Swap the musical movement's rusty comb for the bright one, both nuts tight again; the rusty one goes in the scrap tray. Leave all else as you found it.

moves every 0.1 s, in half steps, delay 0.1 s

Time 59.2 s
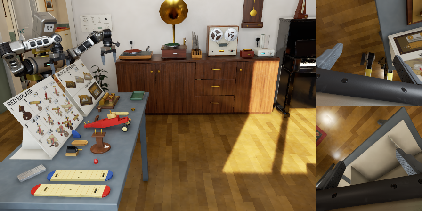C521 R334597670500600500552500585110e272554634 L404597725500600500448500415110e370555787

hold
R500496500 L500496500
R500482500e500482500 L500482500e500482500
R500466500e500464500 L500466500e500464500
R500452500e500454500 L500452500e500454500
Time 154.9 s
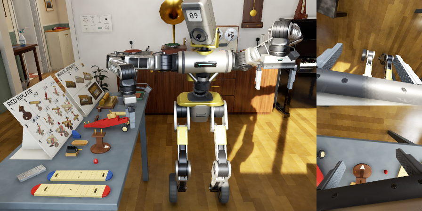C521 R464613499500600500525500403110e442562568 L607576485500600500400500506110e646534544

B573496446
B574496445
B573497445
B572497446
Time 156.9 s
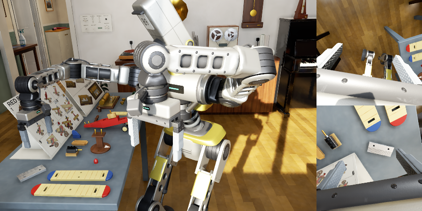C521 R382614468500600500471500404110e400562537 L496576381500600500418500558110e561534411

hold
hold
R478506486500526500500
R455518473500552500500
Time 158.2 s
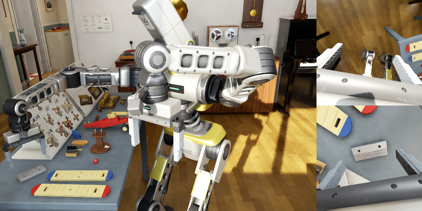C521 R371632460500600500431500427110e400569526 L497576381500600500418500557110e561534411

R500520500
R500542500
R500560500
R500566500
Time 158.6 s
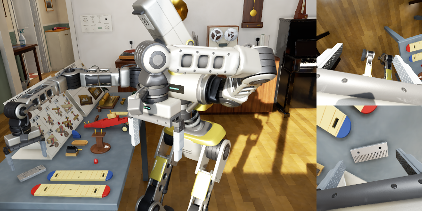C521 R371636460500600500432500427110e400571526 L497576381500600500418500557110e561534411

R502552501
R500534500
R500518500
R500510500
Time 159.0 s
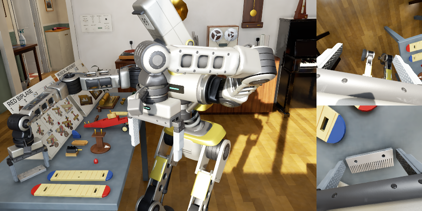C521 R371648461500600500432500427110e400576524 L497576381500600500418500557110e561534411

hold
R500502500
R500500500500500500470
hold
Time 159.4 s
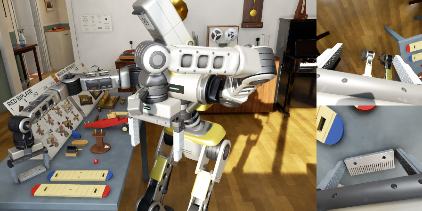C521 R371649461500600500432500427110e400576524 L497576381500600500418500557110e561534411

R500500500
hold
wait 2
R500470500
R500438500e499468508 Le498500499
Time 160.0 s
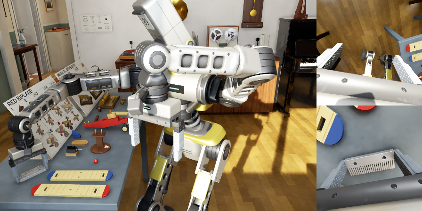C521 R371649461500600500432500427099e400576524 L497576381500600500418500557110e561534411

R500402500e499454513
R504382502e501450513
R520376509
R542390519501500498500
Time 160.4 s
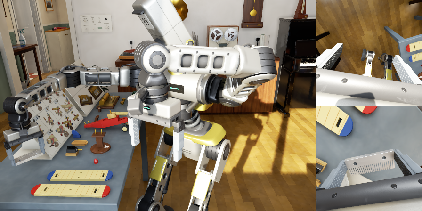C521 R372627461500600500432500427099e400568527 L497576381500600500418500557110e561534411

R570424534
R592460544
R587486541
R566496530
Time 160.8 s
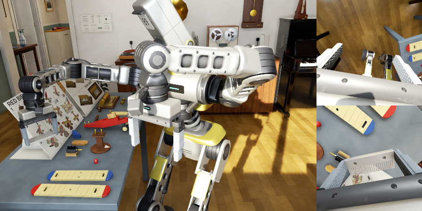C521 R385614467500600500432500427099e400562538 L497576381500600500418500557110e561534411

R537500515
hold
hold
hold
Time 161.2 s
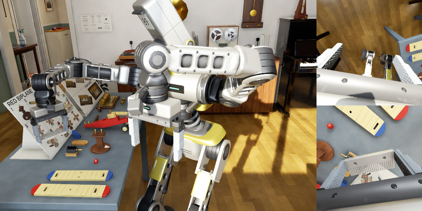C521 R394613471500600500432500427099e400563543 L497576381500600500418500557110e561534411

B499500499
R500500500 B493500493
B483500480
R500498504 B471501465
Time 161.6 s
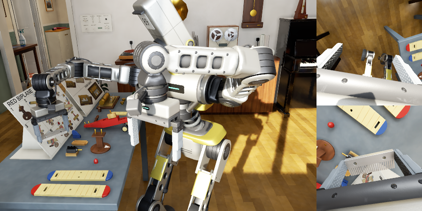C521 R394613474500600501431501428099e401563545 L496576382500600500419500559110e561534411

R500498506 L500496504 B459502451
L499498504 B450503441
B444503433
R501498502 B440504428
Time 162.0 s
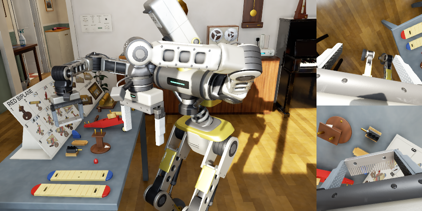C521 R400613504500600500422500438099e416563574 L488576400500600500427500568110e556534420

R500498502500502500500 L500500500 B439504426
B440504427
B444504432
B451503440
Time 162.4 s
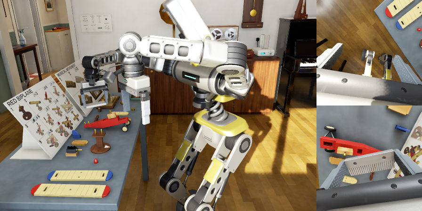C521 R420613557500600500409500459099e448563617 L480576434500600500446500584110e551534436

B459502450
R500500496 B470501463
R500500496 L500502498 B481501477
R497500494500498500500 L500502496 B494500490
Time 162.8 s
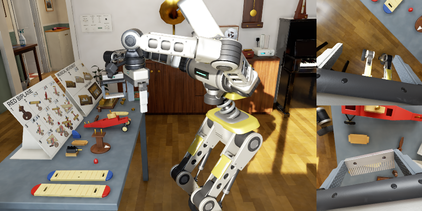C521 R437613584500600500404500472099e476563642 L480576454500600500458500591110e551534447

L499502494 B506500490
B517500478
B526499461
R500500502 L498500502 B534498447
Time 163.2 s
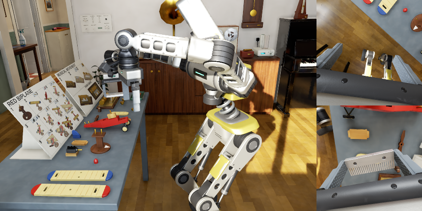C521 R436613587500600500403500475099e479563645 L475576456500600500461500592110e545534447

R501500504 L497500505 B540497437
B544497431
B546497428
B545497430
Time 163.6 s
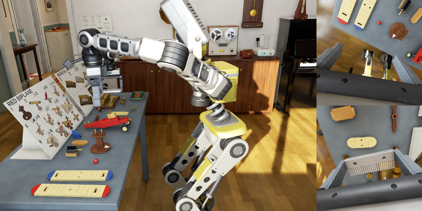C521 R427613609500600499400500495099e481563655 L438576473500600500481500598110e510534449

B541497436
B535498445
B527499457
B518500472
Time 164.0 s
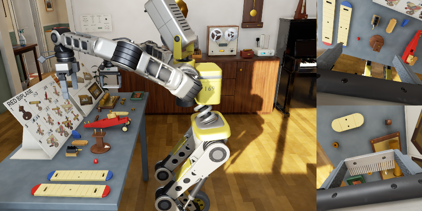C521 R423613630500600499401500513099e485563666 L409576494500600500499500600110e474534458

R501498497 L502498496 B508500488
R500498496 L504498495
hold
R500498500
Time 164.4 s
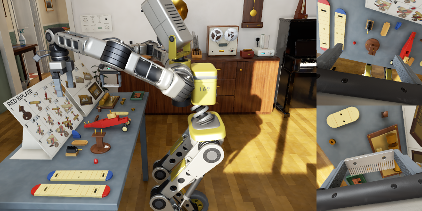C521 R423613633500600499401500517099e486563668 L404576497500600500502500600110e464534461

hold
hold
hold
R493500523500454500500
R487502551500406500500
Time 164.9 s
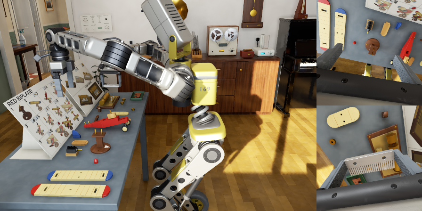C521 R423613633500600499401500517099e486563668 L404576497500600500502500600110e465534460

R483512574500392500500
R479524584501394502500
R482552573501392502500
R488580552503388501500e502522503
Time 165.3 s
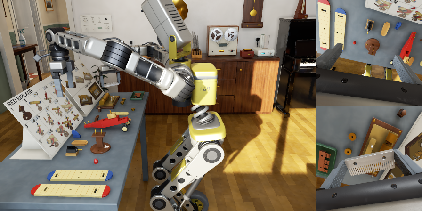C521 R418617649500600499421499439099e488566669 L404576497500600500502500600110e465534460

R493582530503386501500e498520501
R496562512501390502500e497514499
R498534501500424500500
R499510498500468500500
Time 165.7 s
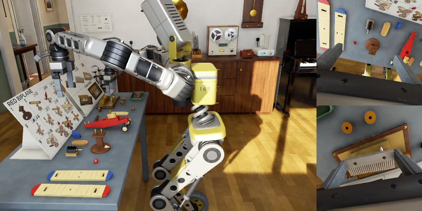C521 R417633655500600500488500401099e488570670 L404576497500600500502500600110e465534460

R500500500
hold
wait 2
R502498499
hold
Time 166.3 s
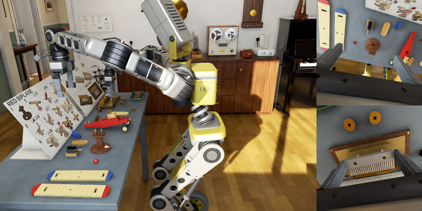C521 R417633655500600500495500400099e487570670 L404576497500600500502500600110e465534460

hold
R499506498
R499514498500498500500
R499518498
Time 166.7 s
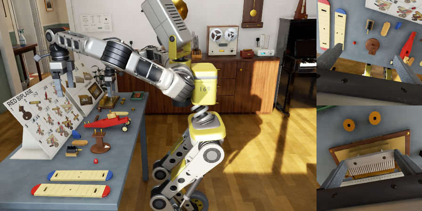C521 R417634654500600500495500400099e487570670 L404576497500600500502500600110e465534460

R500518500
hold
hold
R500498500
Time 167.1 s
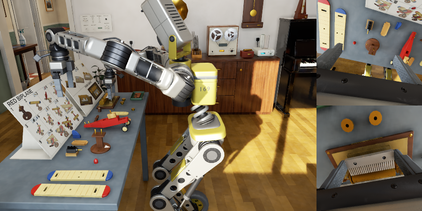C521 R417637654500600500496500400099e487572669 L404576497500600500503500600110e465534460

hold
R500500500
R500508500
R500516500
R501520502
R501520502
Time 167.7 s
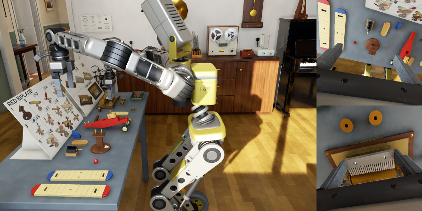C521 R417639654500600500496500400099e487572669 L404576497500600500502500600110e465534460

R501520502
hold
hold
hold
R501506502
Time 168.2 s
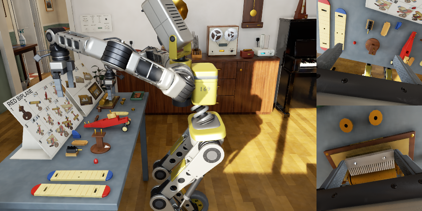C521 R417639654499600500496500400099e487572669 L405576497500600500503500600110e465534460

R501492502
R501490502
R500490500
hold
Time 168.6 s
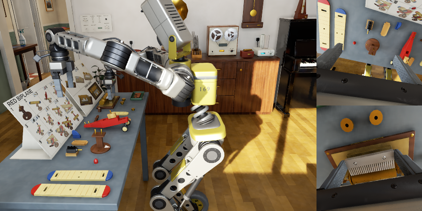C521 R417638655500600500496500400099e487572669 L404576497500600500502500600110e465534460

hold
R499506498
R499514498
R500520500
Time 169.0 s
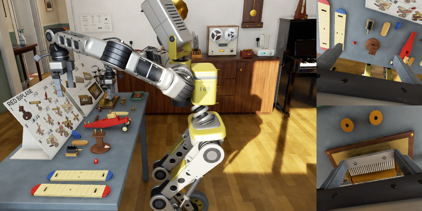C521 R417638655500600500496500400099e487572669 L404576497500600500502500600110e465534460

R501518502
R501520502
hold
hold
R501506502
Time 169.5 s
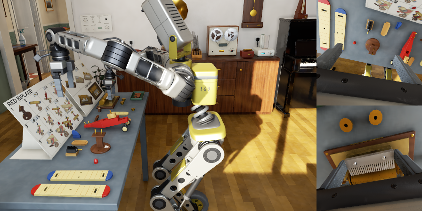C521 R417639654499600500496500400099e487572669 L405576497500600500503500600110e465534460

R501492502
R500490500
hold
hold
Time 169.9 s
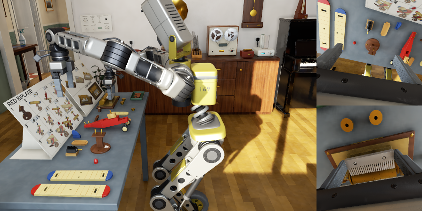C521 R417638655500600500496500400099e487572669 L404576497500600500502500600110e465534460

R500498500
hold
R501506502
R501514502
R501518502
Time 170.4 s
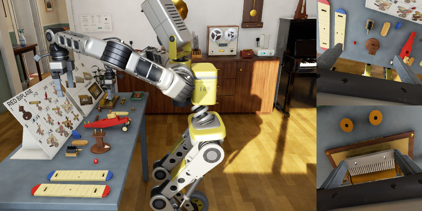C521 R417639655500600500496500400099e487572669 L404576497500600500502500600110e465534460

R500514500
R500508500
R500504500
hold
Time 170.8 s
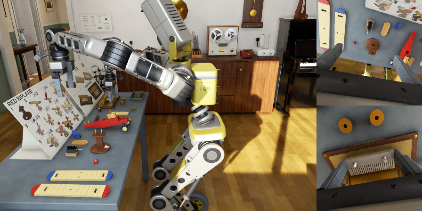C521 R417641655500600500496500400099e487573669 L404576497500600500503500600110e465534460

hold
R500500500500500500511
hold
hold
hold
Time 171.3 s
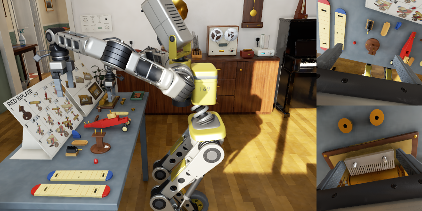C521 R417641655500600500496500400110e487573669 L404576497500600500502500600110e465534460

R503484498
R508456495
R534446483500498500500
R574462463500494500500
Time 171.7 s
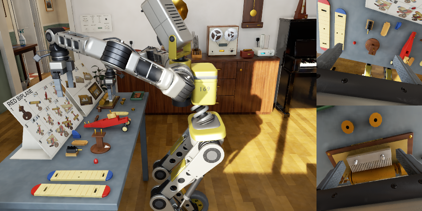C521 R418637654500600500496500400110e488572670 L404576497500600500502500600110e465534460

R587496458500492500460
R564526467500490500460
R533534482499492498460
R512520493499496498468
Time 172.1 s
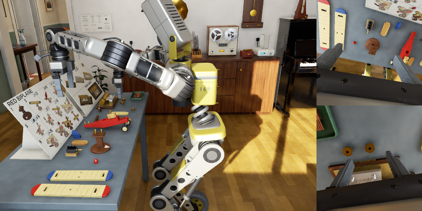C521 R433636647499600500502500400056e499572675 L404576497500600500502500600110e465534460

hold
hold
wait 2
R503524501
R504546502e494502499
